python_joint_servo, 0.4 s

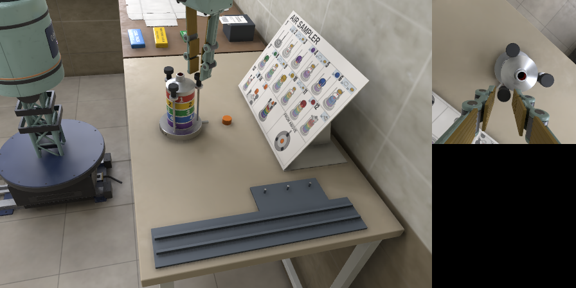R joints 46 41 95 0 45 -79, 599 -588 197, -1 1 -100, -55 84 1, 34. Torso joints 151. Base. Camera 430 -1360 632, 22 72 -66, 97 -23 7
arm.servo_j([0.803, 0.716, 1.652, 0.001, 0.783, -1.381])
arm.gripper.move(0.034)
torso.move(0.151)
base.move(0.000, 0.000, 0.000)

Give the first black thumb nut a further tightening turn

arm.servo_j([0.803, 0.723, 1.661, 0.003, 0.761, -1.387])
